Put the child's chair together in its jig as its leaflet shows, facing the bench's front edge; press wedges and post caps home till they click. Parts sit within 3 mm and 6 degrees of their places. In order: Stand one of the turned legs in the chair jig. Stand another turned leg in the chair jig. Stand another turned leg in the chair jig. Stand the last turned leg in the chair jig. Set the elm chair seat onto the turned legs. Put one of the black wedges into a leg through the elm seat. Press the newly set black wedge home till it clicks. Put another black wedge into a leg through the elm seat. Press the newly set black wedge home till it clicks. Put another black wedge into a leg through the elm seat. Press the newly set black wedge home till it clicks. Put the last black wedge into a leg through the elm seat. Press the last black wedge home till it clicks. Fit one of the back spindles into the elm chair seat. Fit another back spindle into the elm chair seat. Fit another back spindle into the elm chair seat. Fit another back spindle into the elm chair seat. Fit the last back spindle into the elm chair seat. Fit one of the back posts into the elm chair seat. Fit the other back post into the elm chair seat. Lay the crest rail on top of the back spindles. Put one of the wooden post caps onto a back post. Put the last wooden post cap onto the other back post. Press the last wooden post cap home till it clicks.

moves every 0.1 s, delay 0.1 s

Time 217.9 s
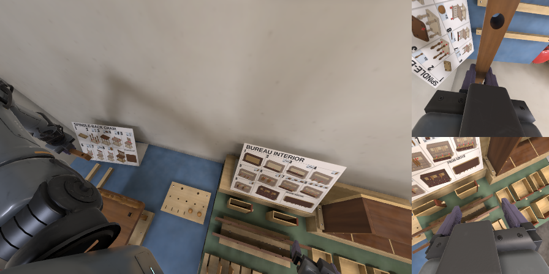C557 R595657232545580540581483444094e514654152 L317679341467594507466495406023e379553310 E546557

B493477510
B490467513
B488458517
B486451520
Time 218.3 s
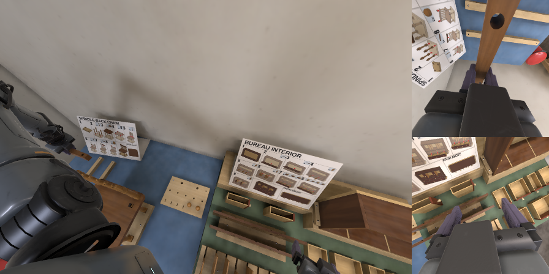C557 R595657232545580540581483444094e513654154 L317679341467594507466495406023e378553312 E546557

L501501499 B485445522
B484441524
B483438525
B482436526
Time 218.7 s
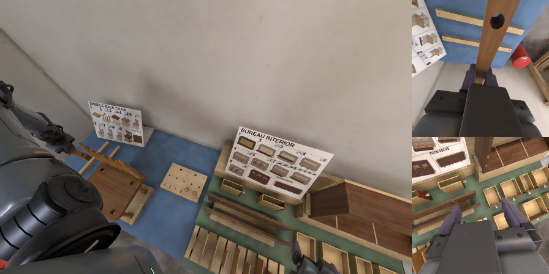C557 R595657231545580539581482444094e513654155 L317680341467594507466495406023e378553314 E546557

B482435526
B482437526
B483440524
B485445522
